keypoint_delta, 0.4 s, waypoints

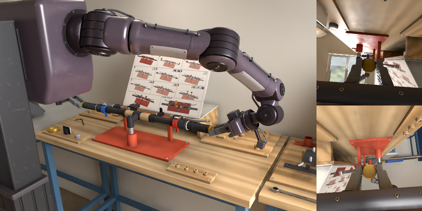R 177 436 978, -74 45 50, -56 0 -83, 28. L -390 435 1361, 74 45 -50, 56 0 83, 28. Base. Camera 545, -2 32 95, 100 5 0

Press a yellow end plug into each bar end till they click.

R500500502483499475514499522 L503501500484497474515497521 B500500500
